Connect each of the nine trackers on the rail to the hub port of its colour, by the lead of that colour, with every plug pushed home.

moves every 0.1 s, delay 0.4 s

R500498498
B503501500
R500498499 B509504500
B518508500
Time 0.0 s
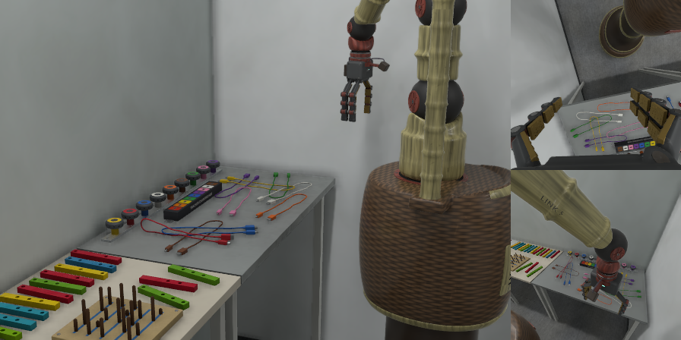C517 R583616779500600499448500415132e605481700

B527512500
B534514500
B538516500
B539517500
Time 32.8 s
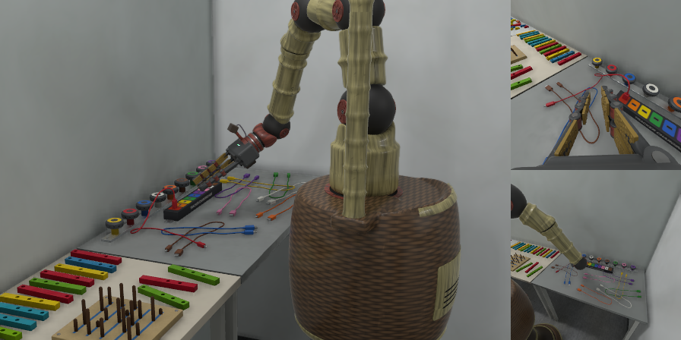C517 R464655730426558466455496589023e540529698

R491494480511454496500
R491494479511453498500
R491494478511453500500
R492495477511453501500
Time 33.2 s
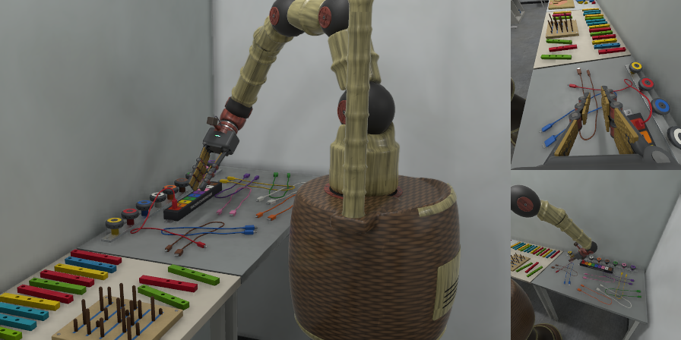C517 R461653725465569437411496545023e525532703

R493495476511453503500
R493495476510453505500
R495496475508453507500
R496496476507453509500
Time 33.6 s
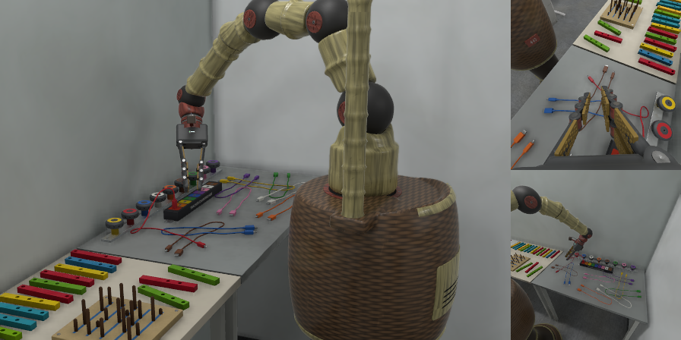C517 R458651718506579438401497487023e509533696

R497496476506453510500
R498495477504453511500
R499496477502452511500
R499496479500452511500
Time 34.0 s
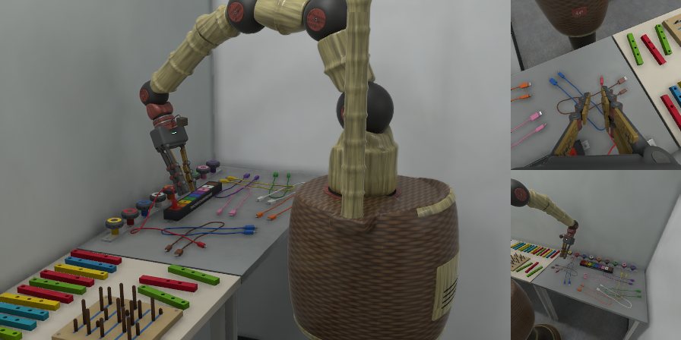C517 R455650707536588470438499422023e501526679

R500497479497453511500
R500497480495453510500
R500497481494454509500
R500497483493456508500
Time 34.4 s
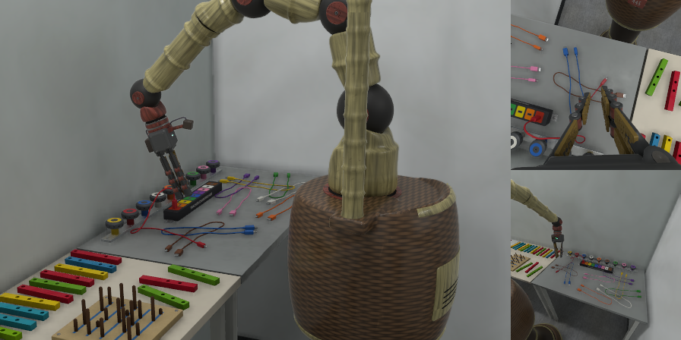C517 R453649697532595501503500400023e506516662

R500498484492458506500
R500499485491459505500
R499499485491459503500
R499498486491460502500
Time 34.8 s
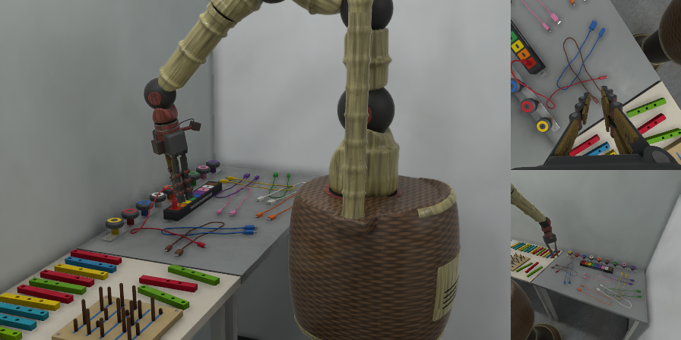C517 R453648688513599511566500425023e516507653

R499498484491459501500
R499498481491457500500
R500499475491455498500
R500499469491455496500
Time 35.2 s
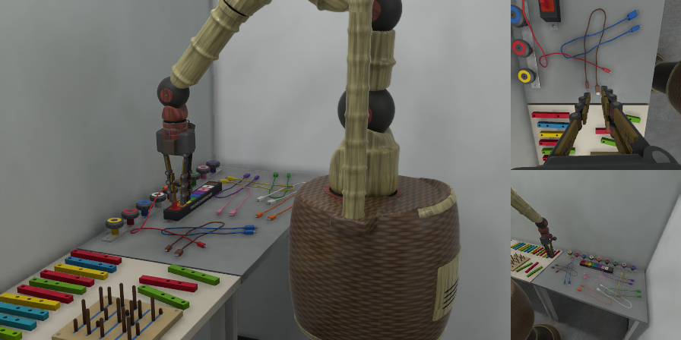C517 R452648681501600503597499476023e521504652

R502500467493465496500
R503499469496478498500
R504498480498490500500
R503497492
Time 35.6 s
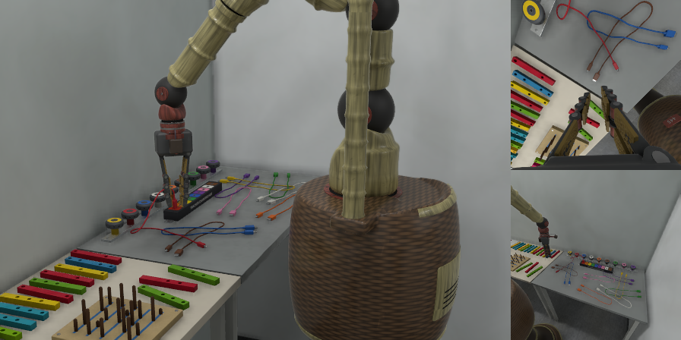C517 R451648673504600491593499536023e518505652

R502498500499500500500
hold
hold
B501494500
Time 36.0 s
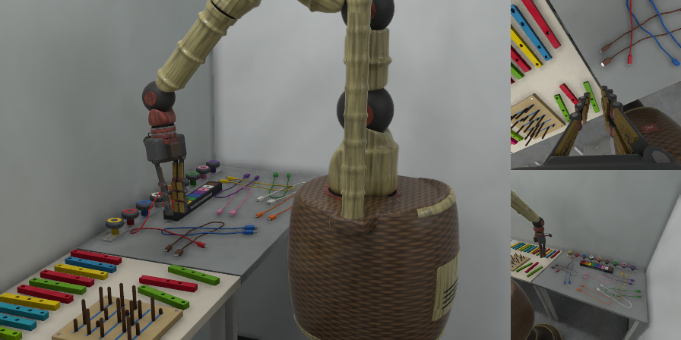C517 R452648661512598488574499568023e515505649

B504482500
B507466500
B509453500
B510446499
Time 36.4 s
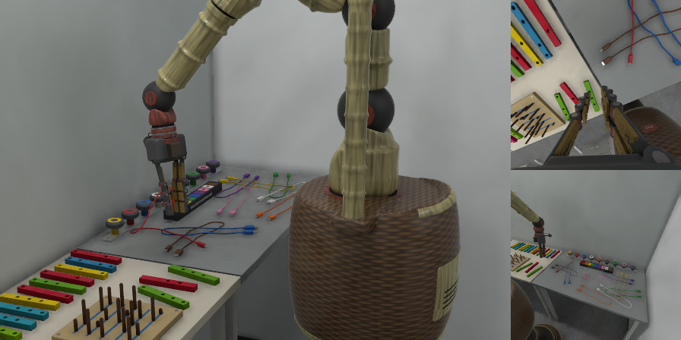C517 R452648661512598487574500568023e515505649

B510446499
B509452499
B507463500
B504479500
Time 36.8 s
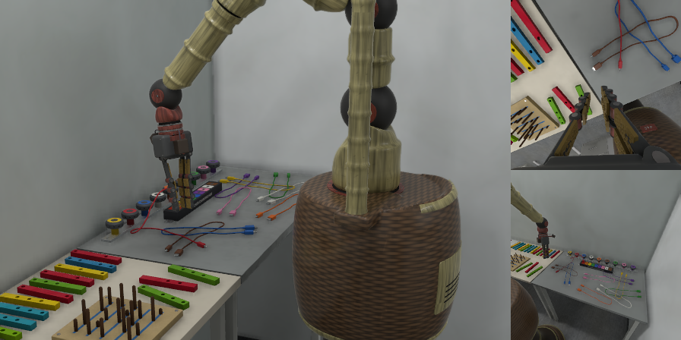C517 R456648672512598487574500568023e520505661

hold
hold
hold
hold
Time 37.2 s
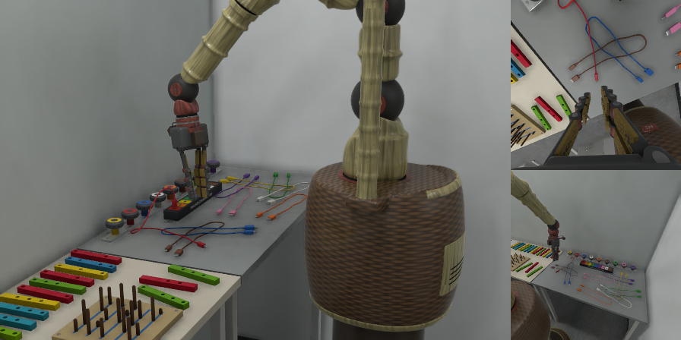C517 R464648692512598486574500567023e527505680

hold
R503506503
R502516502
R501529500
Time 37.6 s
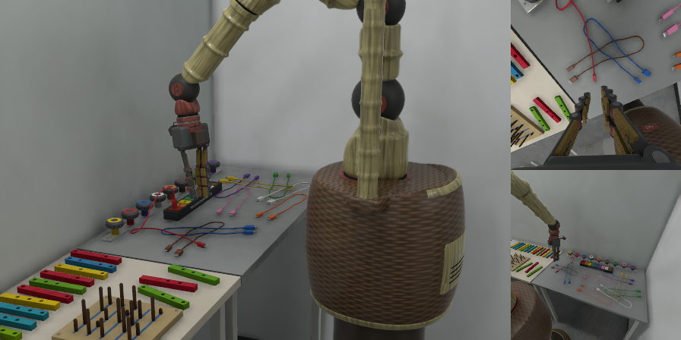C517 R464648692512598487574500567023e528505681

R500538500
R502543500
R502541501
R502531501500500501500
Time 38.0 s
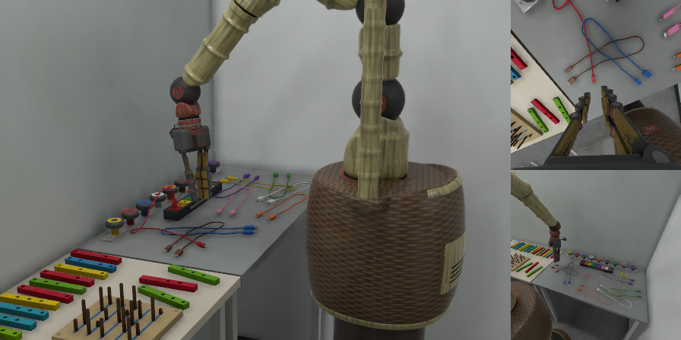C517 R465651694512598487574500567023e526507682

R502520500
R501508500
R502503500
hold
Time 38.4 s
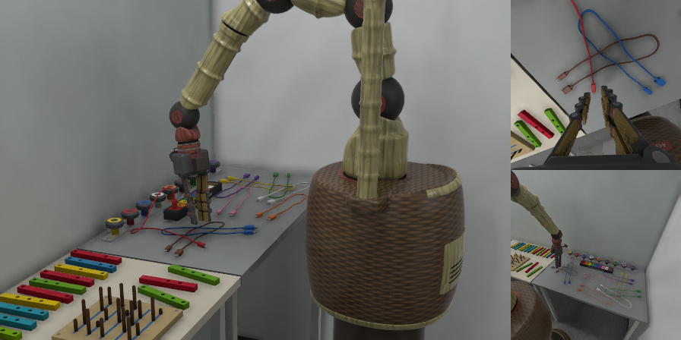C517 R464667693513598487574500567023e517517685

hold
hold
hold
hold
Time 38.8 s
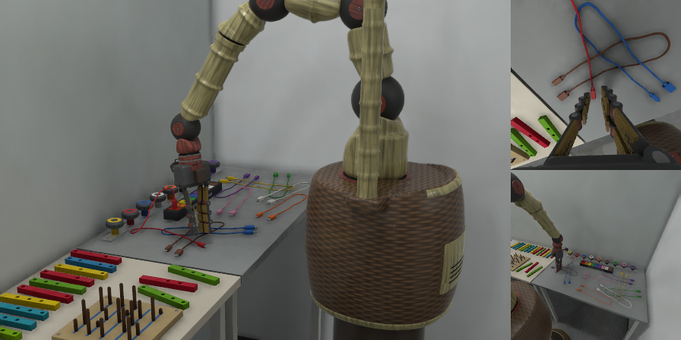C517 R465675694512598487574500567023e515521685

R502499501
hold
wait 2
R499503499500498500500
R497508498500496500500
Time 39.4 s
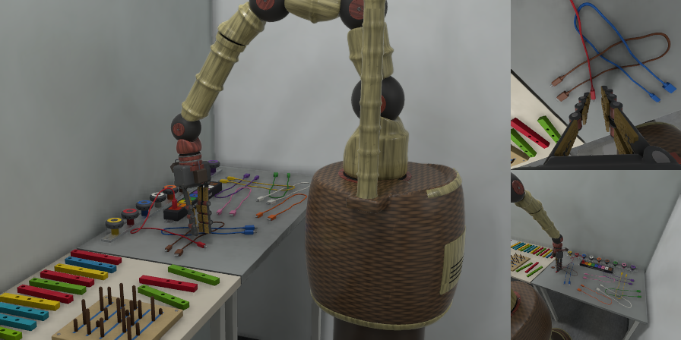C517 R465675694512598487574500567023e515521686

R496513498
R497513499500498501500
R500511500
R501506501
R502502500500500500500
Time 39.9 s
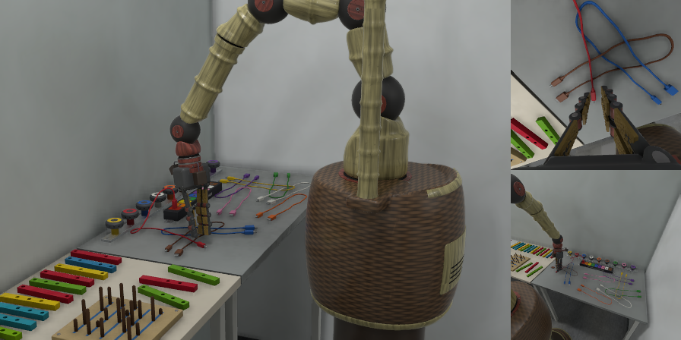C517 R464677693513598487572500569023e513523686

R502500500
hold
R502500500499500500477
hold
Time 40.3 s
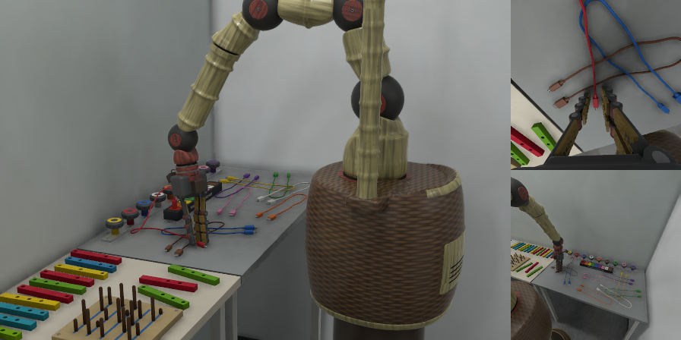C517 R463682693513598487571500571023e511526686

hold
hold
hold
hold
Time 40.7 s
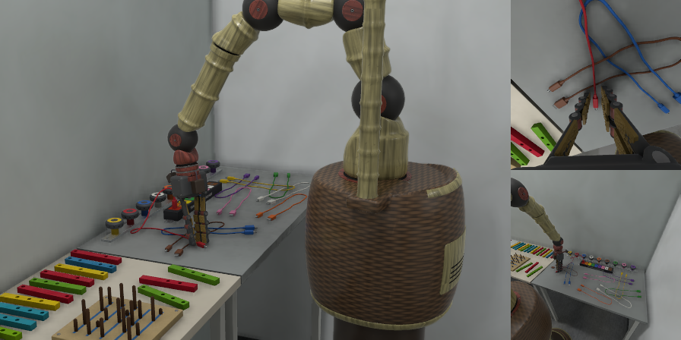C517 R463682693513598487571500571023e510526686

hold
hold
hold
hold
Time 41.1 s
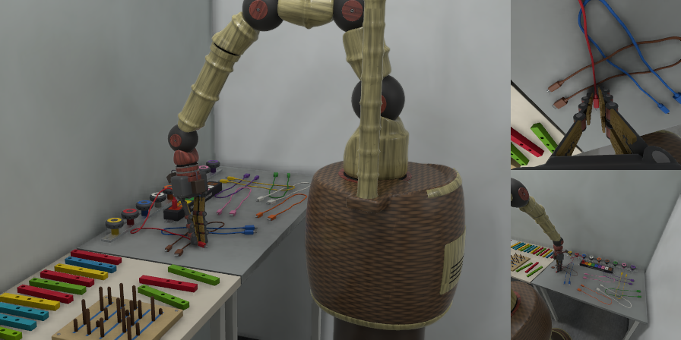C517 R463682693513598487571500571012e510527686

hold
hold
R501489500
R501478500501500501500
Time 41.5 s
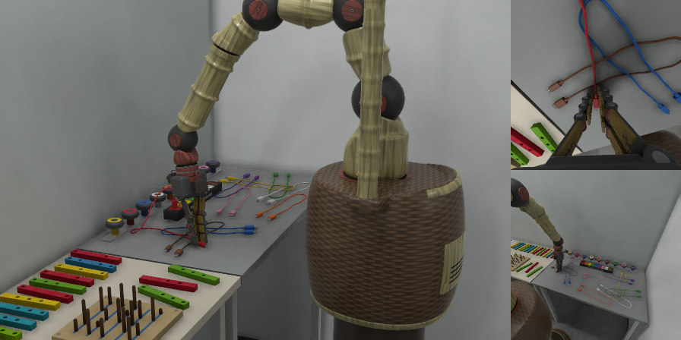C517 R463682693513598487570500571011e510527686

R499462501503500504500
R497452502507499507500
R492449505513498512500
R488455506517498515500
R486467507516498516500
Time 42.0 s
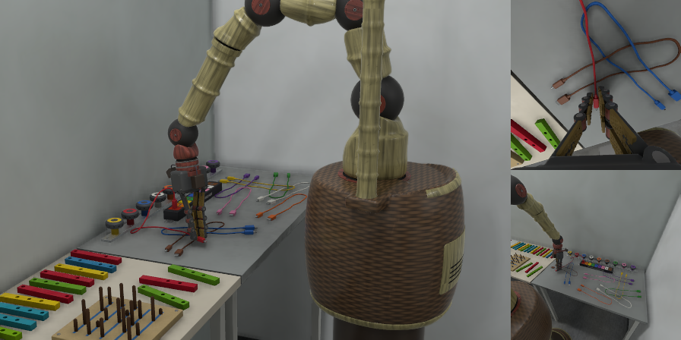C517 R463677693512599488571501571011e512524685

R486477506514498514500
R487484506511498512500
R489488506509499510500
R491490505507499508500
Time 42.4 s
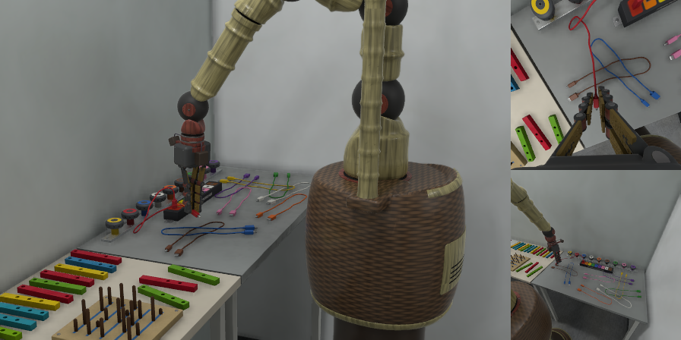C517 R459658695493600507569500573011e527508678

R492492504506499507500
R492493504506499507500
R492494505507499508500
R490494506508499509500
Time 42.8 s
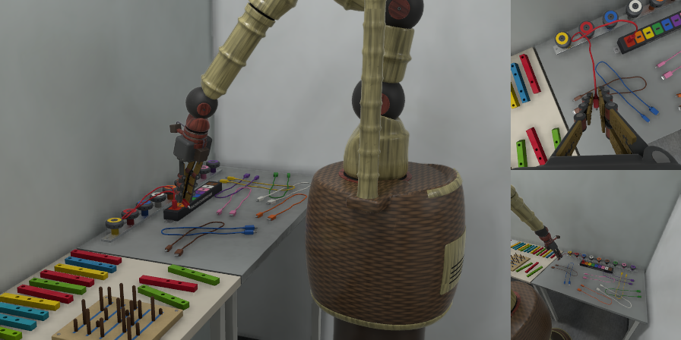C517 R453652697476595521567500574011e536506673

R489494506508499510500
R487495507509499510500
R485496509510499511500e506520497
R484497510510499512500e494512498
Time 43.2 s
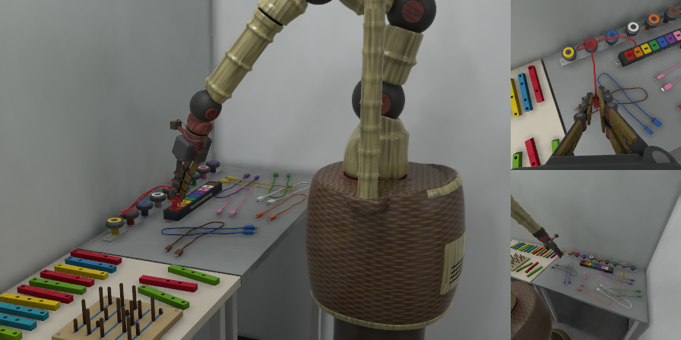C517 R449650699466590529566500575011e542510671

R483498510510499512500e488508499
R484500509510499512500
R483499509510498513500
R483499509511498514500
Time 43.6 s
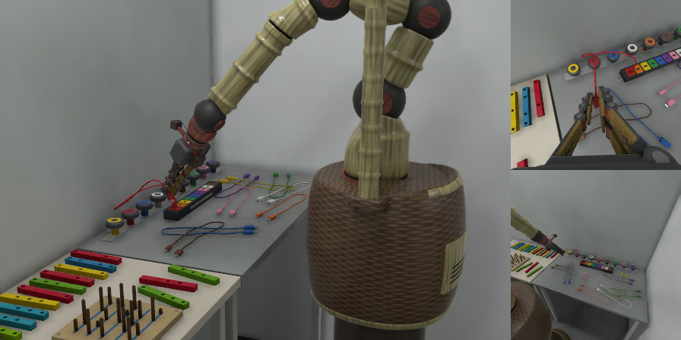C517 R443649702453579539565500576011e549519668

R478500513513498516500
R472503516516498520500
R468506517516498521500
R468509518514497519500
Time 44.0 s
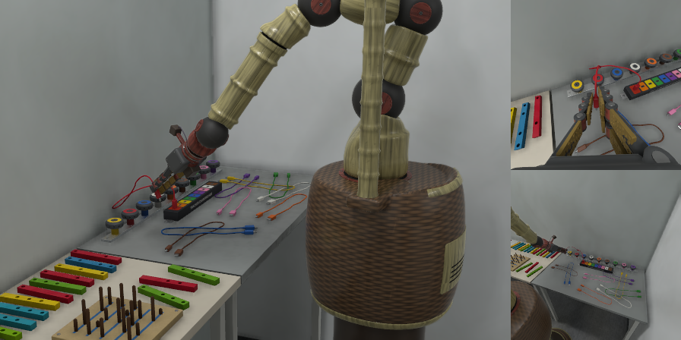C517 R435649706440564548563500578011e543523668

R471510520513498517500
R479518525509499512500e461545515
R487525528506499507500e459536519
R495523526e468525519
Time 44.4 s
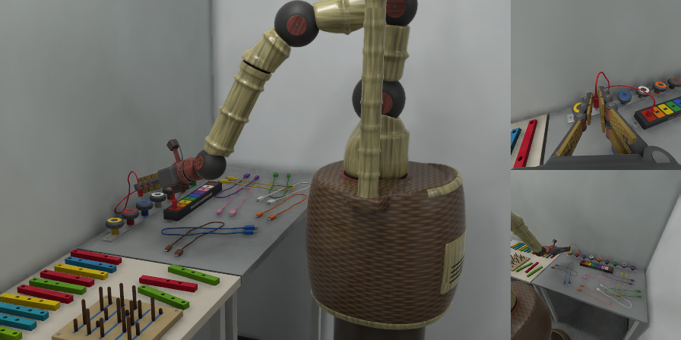C517 R422651712425535557560500580011e530535669

R502517521501500501500e479517515
R505507513e488509510
R505503506
hold
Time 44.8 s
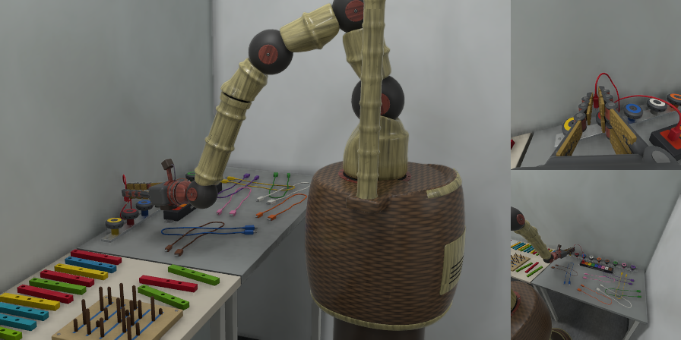C517 R413658720420518558559501581011e514552675

hold
hold
R501499501
hold
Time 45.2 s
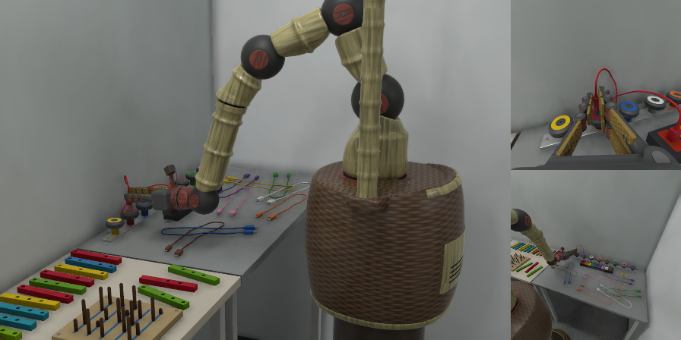C517 R413663726420516557558500581011e510555679

hold
R502498501
hold
hold
R502501501501500500500
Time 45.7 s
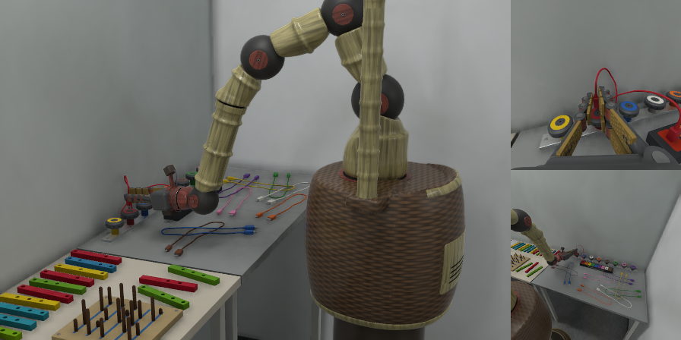C517 R413664726420516558559500581011e509556679

R502503502
R502504502501500500500
R502502501
R502502500
R502502500
R502505500
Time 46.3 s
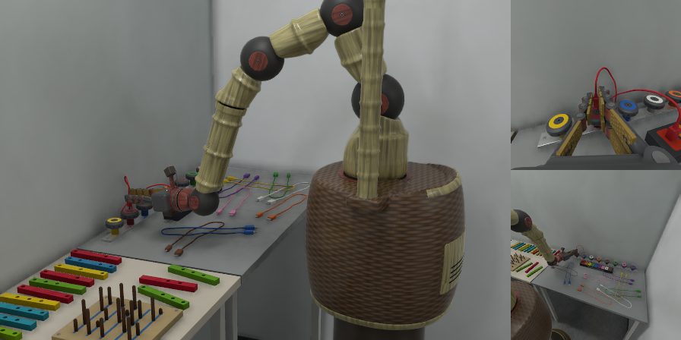C517 R413665727420516558559499581011e509557679

R502507500
R502510500
R502513500
R503515501
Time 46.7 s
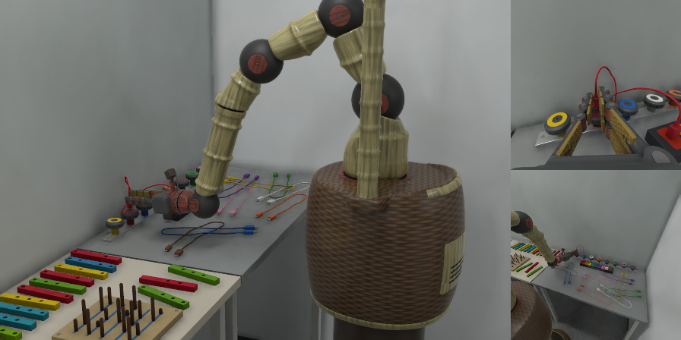C517 R414666727420515558559499581011e508558679

R503511501
hold
hold
R502505501498500497500
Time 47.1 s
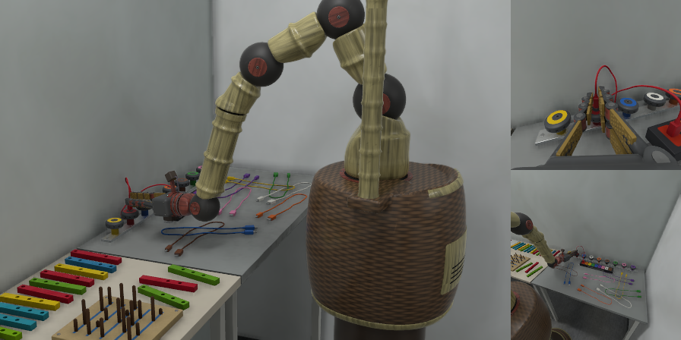C517 R414668726420514558559499581011e508561680

R501500501498500497510
R501499501498500498509
R502499501
hold
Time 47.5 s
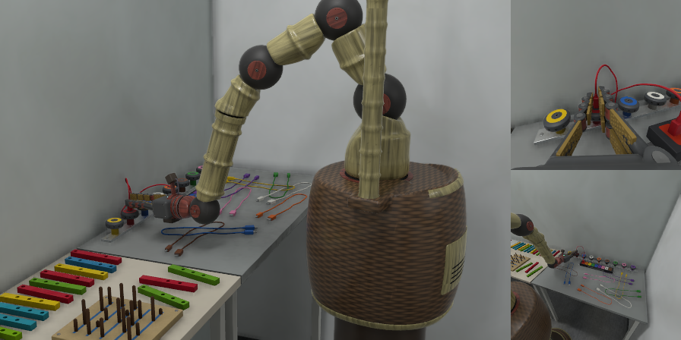C517 R414668727420513558559499581011e507562680

hold
hold
R504497499
R512495493
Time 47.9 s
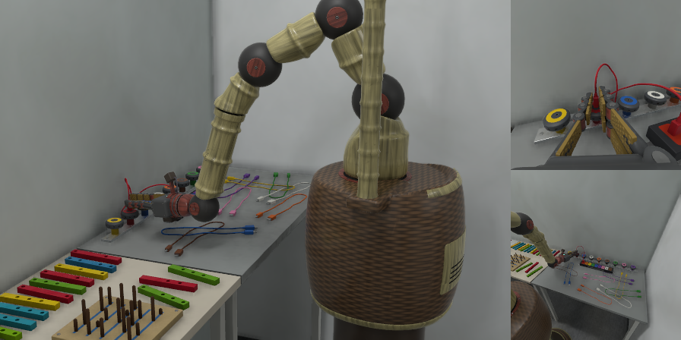C517 R413668727420516558559499581013e508560680

R522491486499500499500
R533483479497501495500
R539475476494501491500
R538473480490509488500
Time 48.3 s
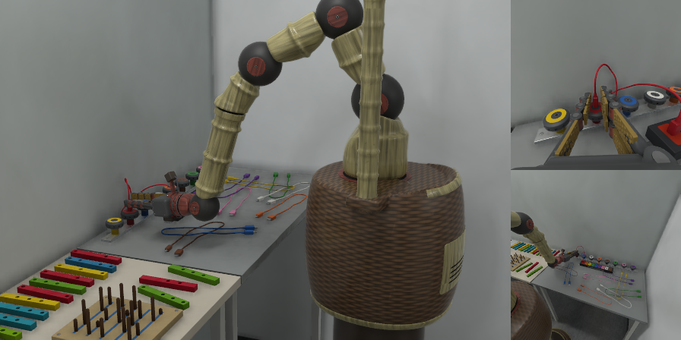C517 R414668727420516558559499581020e508560680

R531475488487520487509
R522482493487529488500
R517490496487533491500
R514495497488535493500
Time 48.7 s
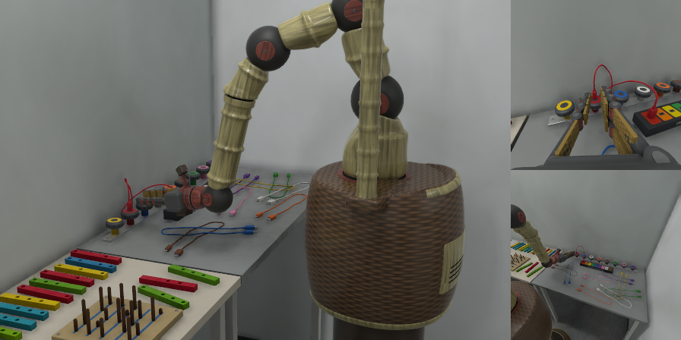C517 R426663719422524558559499581020e515547675

R513496499489536495500
R512496500490537497500
R512496500490539499500
R512496501489542500500
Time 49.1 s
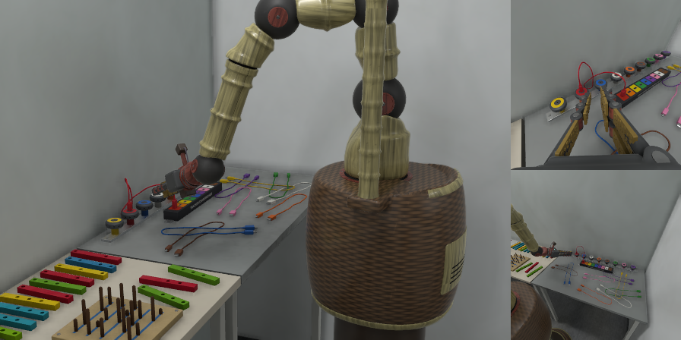C517 R437655716451546574584500555021e516529665

R512497502489544501500
R513497504489546503500
R514497505489547505500
R515497506490548507500
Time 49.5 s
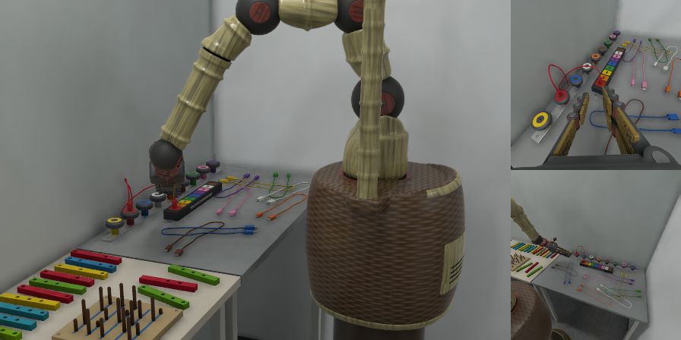C517 R441654716490558581599500513029e506527663

R517497506491548509500
R518497507493548510500
R519497507495548511500
R520497507497548511500
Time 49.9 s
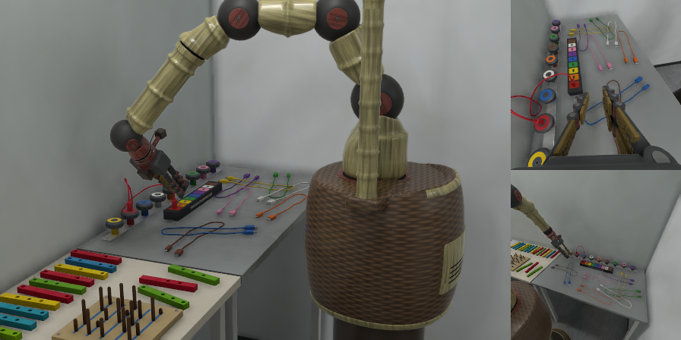C517 R446654716535570563587500451029e496531672

R521497506499548511500
R521498505501548512500
R522499505502549512500
R523499504504549511500
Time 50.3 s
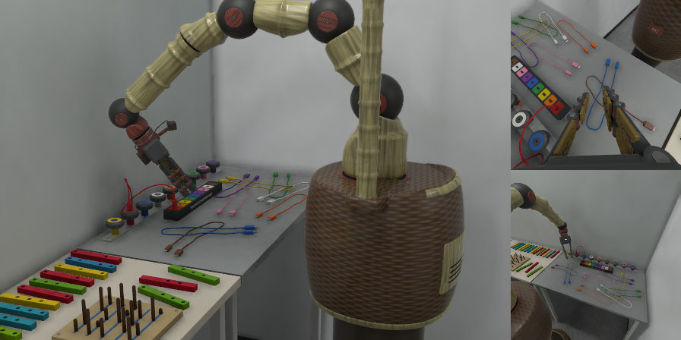C517 R453653719555582516528500404029e496530687

R523499503506548509500
R523499502508548508500
R522500501509548506500
R522501500510547504500
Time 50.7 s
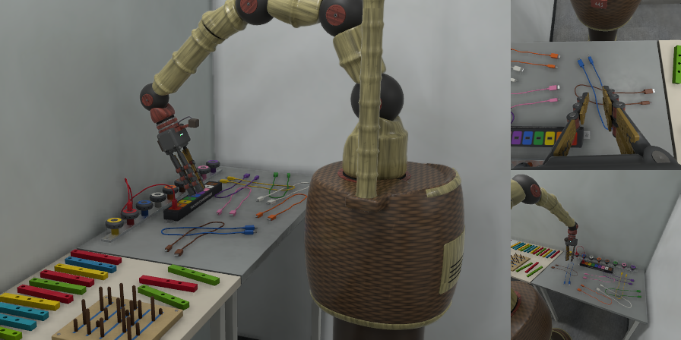C517 R462653721539590483460500408029e509522699

R521502500511547502500
R520503500511545501500
R518503499510543499500
R516504498509541497500
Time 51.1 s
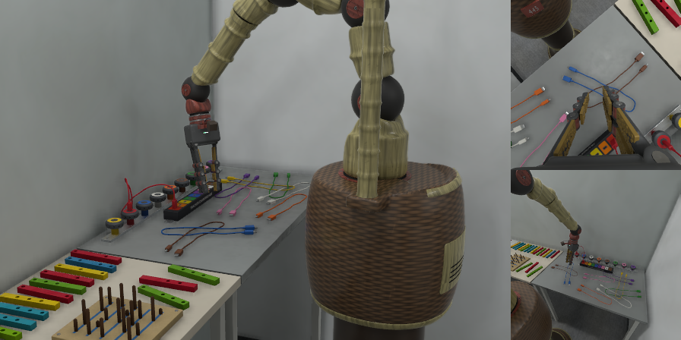C517 R471654722512596475410500457029e526512700

R514504499508539496500
R513505499507538496500
R513506500506537495500
R514508500505537494500
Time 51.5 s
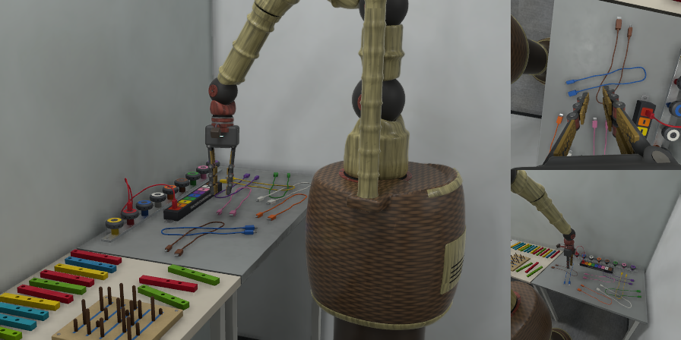C517 R479655722497599488402500521029e536505694

R514510500505539493500
R515518501504540493500
R515527501503540493500
R514531501501531494500
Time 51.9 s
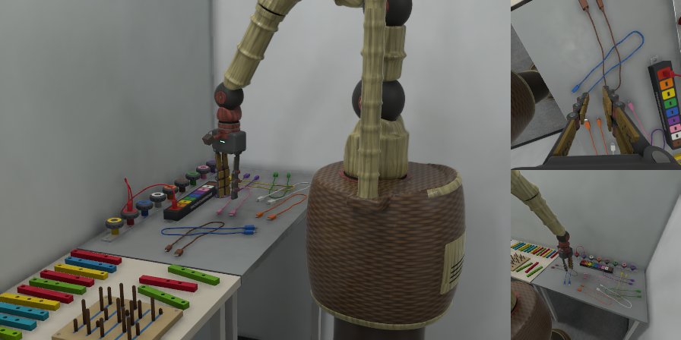C517 R485658722500600500428500570029e537503691

R509528501501516497500
R504519501
R503509499
Re492502504
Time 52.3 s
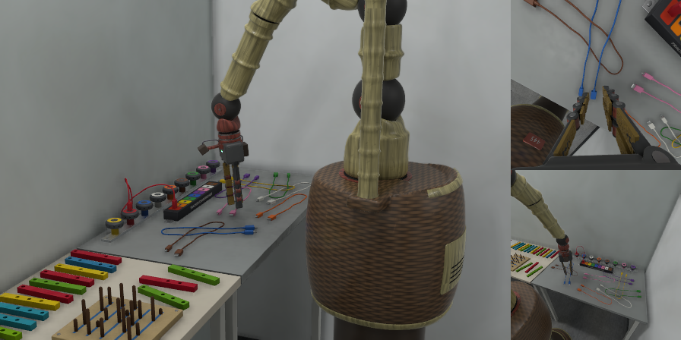C517 R489664722510599503470500595029e531509693

R501499500500500500500
hold
hold
R502499500
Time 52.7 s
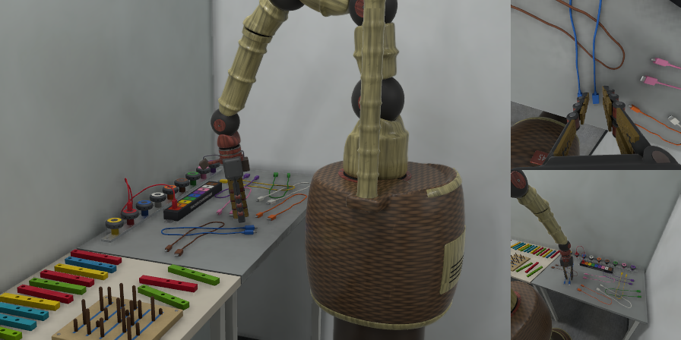C517 R492675722515599501491500600029e527515696

R504503500
R506508500500499500500
R506512501
R504513501500499500500
